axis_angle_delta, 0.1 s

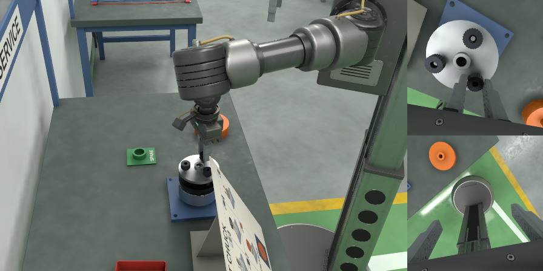R 299 -101 410, 0 0 -100, 0 -100 0, 110. L 388 312 143, -1 0 -100, 64 -77 0, 25. Base. Camera 130 1256 957, 21 -76 -61, -96 -29 3

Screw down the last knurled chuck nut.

right position: 0.1 0.0 0.0; rotation: -0.58 0.81 -0.02 0.1
left position: 0.2 0.1 0.0; rotation: 0.00 -0.01 -1.00 32.5; gripper: 1.7
base: 0.0 0.0 0.0
